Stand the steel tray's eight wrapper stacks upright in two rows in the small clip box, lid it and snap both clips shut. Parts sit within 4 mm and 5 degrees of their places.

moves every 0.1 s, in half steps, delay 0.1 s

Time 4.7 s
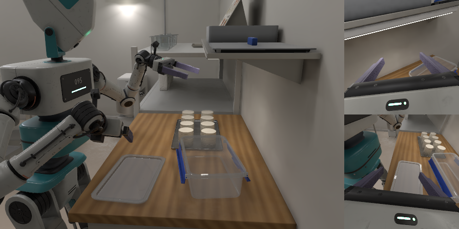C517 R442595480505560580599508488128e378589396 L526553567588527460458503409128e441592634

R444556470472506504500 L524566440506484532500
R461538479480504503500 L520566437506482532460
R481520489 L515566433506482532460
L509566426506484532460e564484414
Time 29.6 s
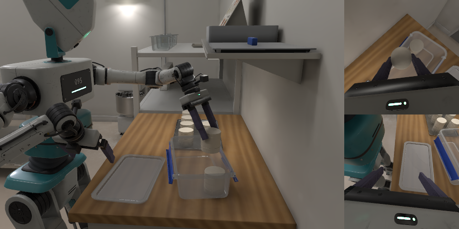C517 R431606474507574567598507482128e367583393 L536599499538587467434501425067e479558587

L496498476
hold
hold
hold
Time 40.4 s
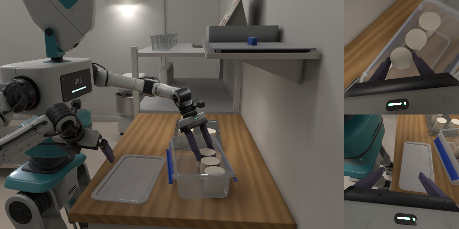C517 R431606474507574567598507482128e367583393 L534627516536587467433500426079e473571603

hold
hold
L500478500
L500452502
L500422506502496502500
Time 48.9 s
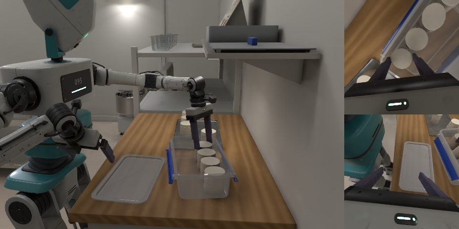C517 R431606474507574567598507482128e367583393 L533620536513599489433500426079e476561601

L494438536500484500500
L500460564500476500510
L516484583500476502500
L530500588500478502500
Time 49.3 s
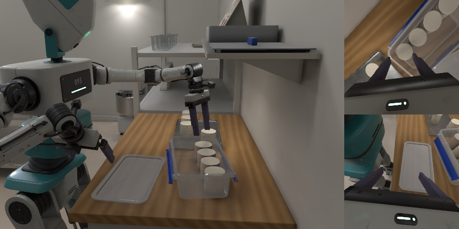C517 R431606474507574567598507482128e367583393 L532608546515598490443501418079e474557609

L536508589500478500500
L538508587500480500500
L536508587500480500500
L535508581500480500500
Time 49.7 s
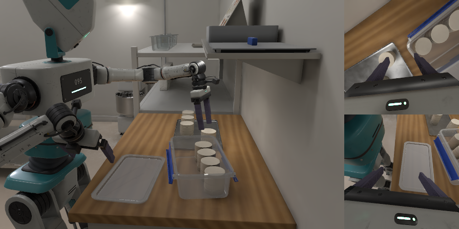C517 R431606474507574567598507482128e367583393 L540609566515598492457500410089e470557616

L528506562502486500500
L517504541502492500500
L509500521500494498500
L504500506500498498500
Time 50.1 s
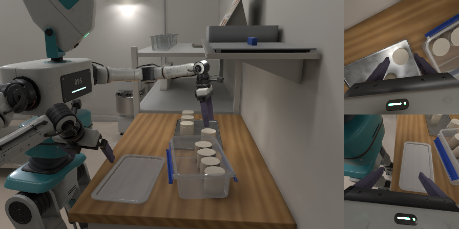C517 R431606474507574567598507482128e367583393 L545611578516599494466500406089e469557618

L500500500
hold
hold
L500518500
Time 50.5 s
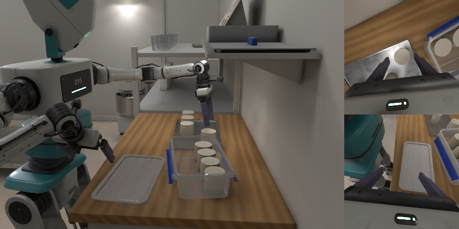C517 R431606474507574567598507482128e367583393 L545611578517598494466500406089e469557618

L500536500
L500552500
L500558500
L500550500
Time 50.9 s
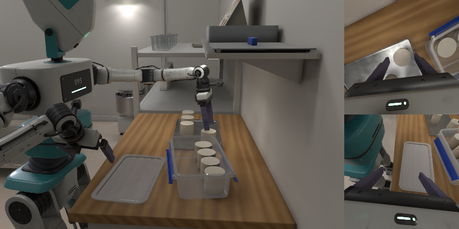C517 R431606474507574567598507482128e367583393 L545619578516598494466500406089e468561619

L500534500
L500518500
hold
hold
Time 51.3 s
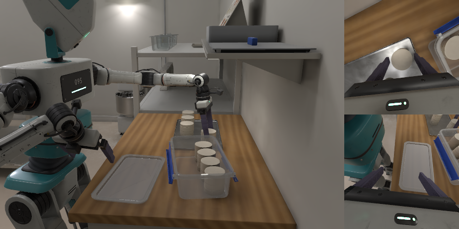C517 R431606474507574567598507482128e367583393 L545626578517598494466500406089e468563619

L498500500500500500476
hold
L500500500
hold
hold
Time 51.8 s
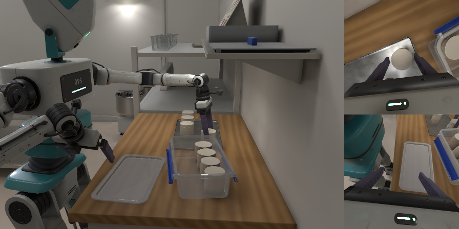C517 R431606474507574567598507482128e367583393 L545626578517598494466500406089e468563619

hold
hold
hold
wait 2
L500480500
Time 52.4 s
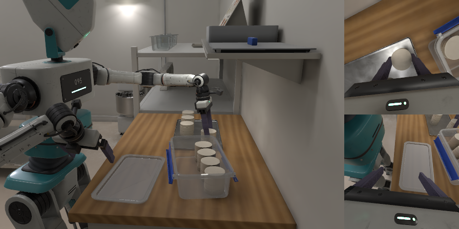C517 R431606474507574567598507482128e367583393 L545625578517598494466500406067e468563619

L496456500500504500500
L482428501500506500500
L464410502500508500500
L450406503500508500500
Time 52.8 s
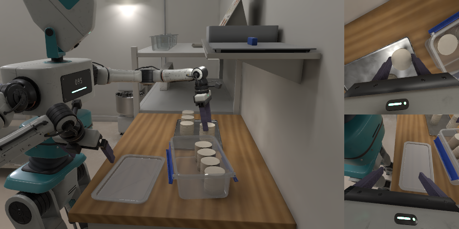C517 R431606474507574567598507482128e367583393 L541612578516598494463500407067e467558622

L442416496500508500500
L446434468500510500500
L454452435500512502500
L468474410500510502500
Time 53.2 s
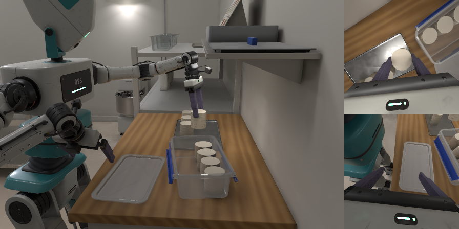C517 R431606474507574567598507482128e367583393 L529598571516598493456501410067e465554624

L479490398500508502500
L483500399500508502500
L485500397500508500500e528490440
L483498397498510500500e526490436
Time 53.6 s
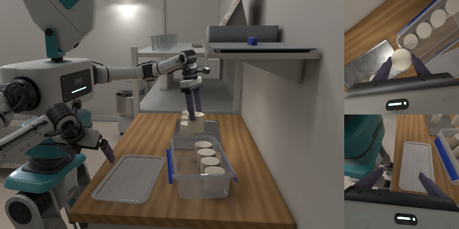C517 R431606474507574567598507482128e367583393 L526597549515599492450500413067e473553612

L483496397498510500500
L483500399500508500500
L485498397500508498500
L485498397498508498500
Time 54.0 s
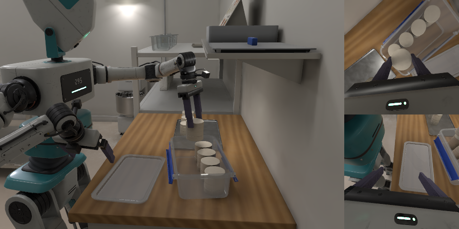C517 R431606474507574567598507482128e367583393 L523597526514599491445500417067e478552595

L483498399498508500500
L483500399500508500500
L485498397500510498500
L485496397498510498500
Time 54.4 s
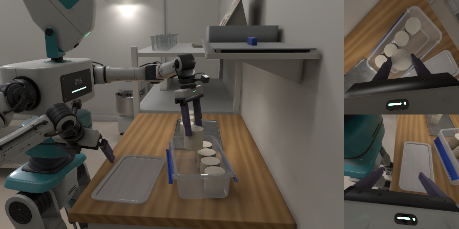C517 R431606474507574567598507482128e367583393 L520598503513599490439500421067e479550575

L485498399498508500500
L485500401498508500500
L484498405498508498500
L487496425498506498500
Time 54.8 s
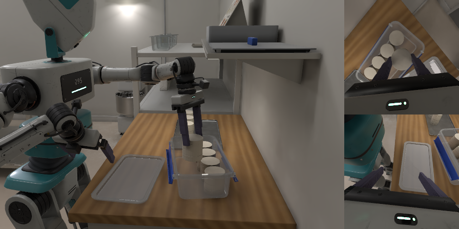C517 R431606474507574567598507482128e367583393 L517598481512599489434500425067e474547554

L491496449500504498500
L498498476
hold
hold
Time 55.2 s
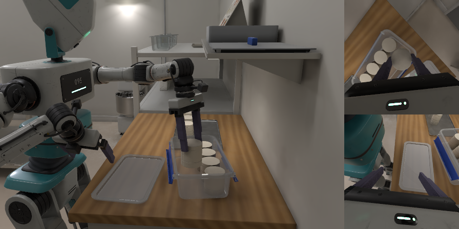C517 R431606474507574567598507482128e367583393 L516598474513599489433500426067e471546546

hold
hold
hold
L500520500
L500546500
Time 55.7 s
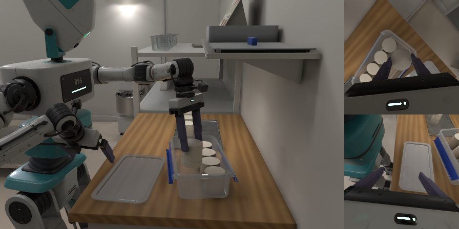C517 R431606474507574567598507482128e367583393 L516598474513599489433500426067e471547546

L498576500
L498590500
L498584502
L500566502
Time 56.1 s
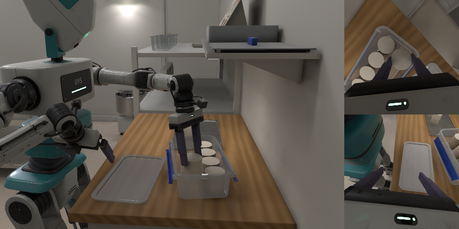C517 R431606474507574567598507482128e367583393 L516616474513599489433500426067e472556548

L500546500
L500532500498500500512
L498516498
hold
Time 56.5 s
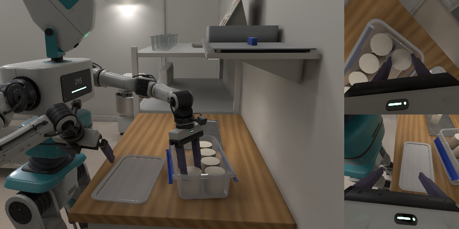C517 R431606474507574567598507482128e367583393 L516625474513598488433500426067e472560549

hold
hold
L500500502
hold
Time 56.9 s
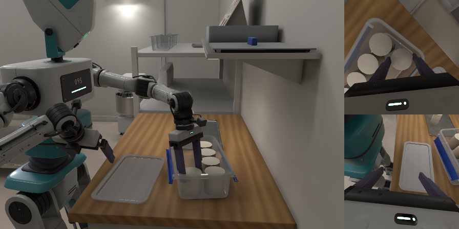C517 R431606474507574567598507482128e367583393 L516626474513598488433500426079e472561549

hold
hold
L500478500
L500452500
L500426502500498500500
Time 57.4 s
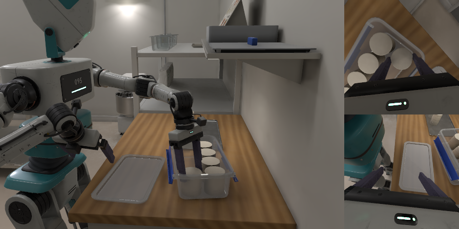C517 R431606474507574567598507482128e367583393 L516622474513598488433500426079e472558549

L501412514502494500500
L503428548502490500500
L504456582500488500510
L507484603500488500500e531510602
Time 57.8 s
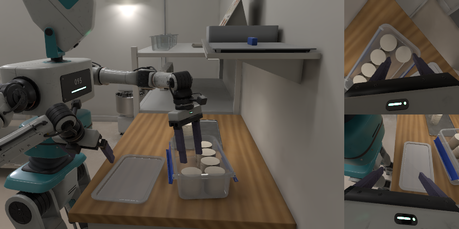C517 R431606474507574567598507482128e367583393 L516606481514598489437501422079e476551559

L505500607500488502500e523518602
L505506607500488502500e513522605
L505506609500488502500e505518603
L504508611502488502500e497512600
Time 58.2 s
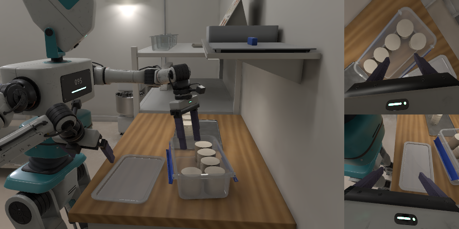C517 R431606474507574567598507482128e366582393 L517605505515598490444500417089e479555583

L505508609502488502500
L505508607502490502500
L507506607502490502500
L507506607502488502500
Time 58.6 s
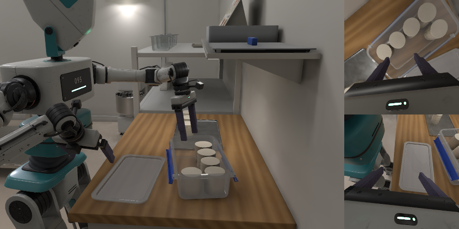C517 R431606474507574567598507482128e366582393 L517607528516598491452500412089e475557603

L505506607500488500500
L505506607500488500500
L505506607502488502500
L505504607502488502500
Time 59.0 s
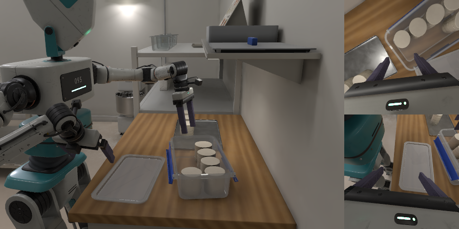C517 R431606474507574567598507482128e366582393 L518608552516598493460500408089e467558621

L505504607500488500500
L505506607500488500500
L507506607502490500500
L507504607502490500500
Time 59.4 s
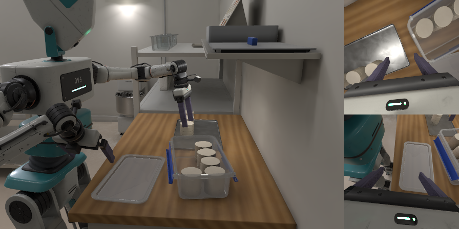C517 R431606474507574567598507482128e366582393 L519609576517598494468500405089e456557635

L505504605500488500500
L505504605500488500500
L505506601502488502500
L505504579502492500500
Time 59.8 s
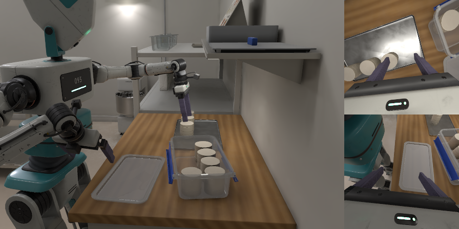C517 R431606474507574567598507482128e366582393 L519610599517598496477500403089e445556644

L502502554500494500500
L500502528
L501500508
hold
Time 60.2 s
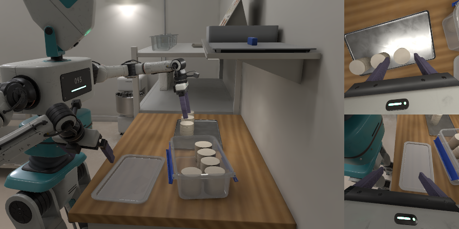C517 R431606474507574567598507482128e366582393 L519611609517598496480499402089e442555646

hold
hold
L500518500
L500536500
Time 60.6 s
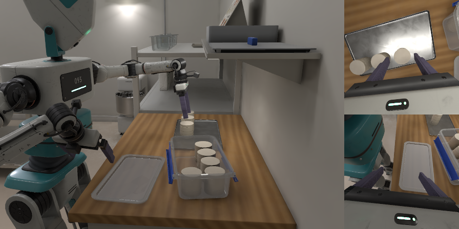C517 R431606474507574567598507482128e366582393 L520612609517598496480500402089e442555646

L500552500
L500560500
L502550500
L502534500
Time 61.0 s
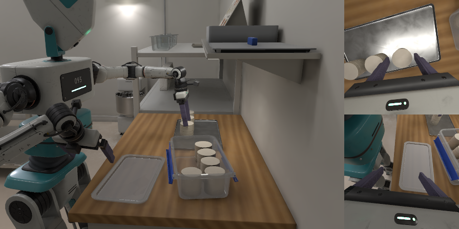C517 R431606474507574567598507482128e366582393 L520623609517599496480500402089e442558646

L500518500
hold
hold
L500500500500500500476
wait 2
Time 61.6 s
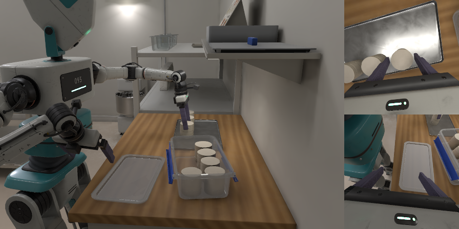C517 R431606474507574567598507482128e366582393 L520626609517598496480500402089e442558646

hold
hold
L500500500
hold
L500500500500500500495
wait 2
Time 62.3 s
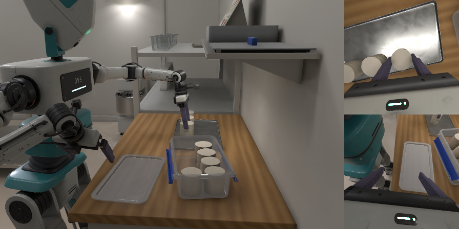C517 R431606474507574567598507482128e366582393 L520625609517598496480500402068e442558646

L500480500500502500500
L500454500500504500500
L500420498500508498500
L498398496500510500500
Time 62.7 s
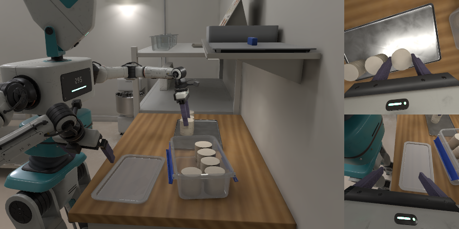C517 R431606474507574567598507482128e366582393 L520616609517598496477500403068e442556647

L499394486500512500500
L498404468500514500500
L496434438500514500500e536486476
L494464409500514500500e544488467
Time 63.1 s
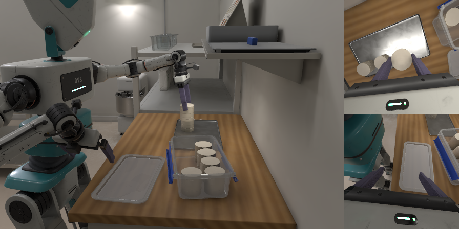C517 R431606474507574567598507482128e367583393 L519597602517598494467500406068e447553643

L493486395500512500500
L493496391500512500500
L493500393500512500500
L493500393500512500500
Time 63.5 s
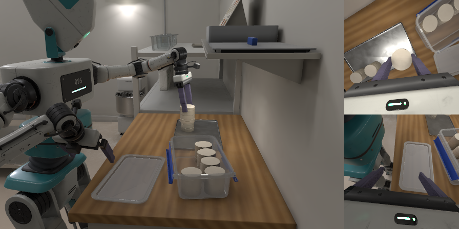C517 R431606474507574567598507482128e367583393 L519596578516599493459501409067e458553634

L493500393498512500500
L493500393498510500500
L493500393498510500500
L493500393500512500500
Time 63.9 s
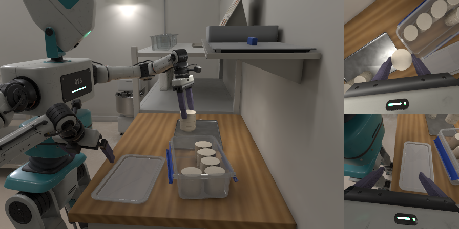C517 R431606474507574567598507482128e367583393 L518596554515599492451500413067e469554620

L493500393500512500500
L491500393498512498500
L493500393498512498500
L493498393498510500500
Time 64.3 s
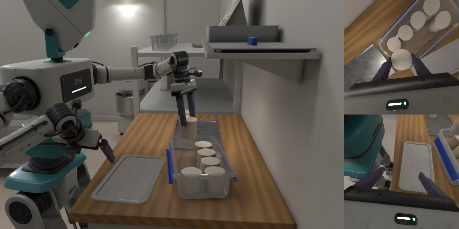C517 R431606474507574567598507482128e367583393 L517597531514599491443500418067e476553602

L493500393498510500500
L493500393500512498500
L493498395500512498500
L493498401498510498500
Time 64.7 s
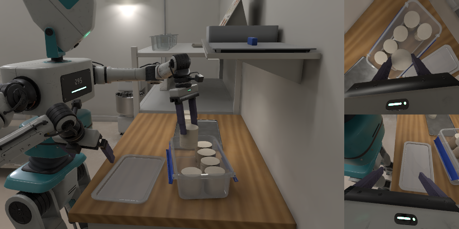C517 R431606474507574567598507482128e367583393 L516597507513599490437500423067e479551581

L493500421498508498500
L496498446498506498500
L498498474
hold
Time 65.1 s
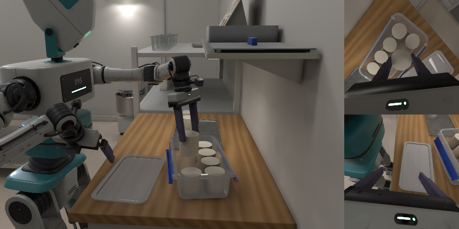C517 R431606474507574567598507482128e367583393 L515598494513598489433500426067e478550569

hold
hold
L500496500
hold
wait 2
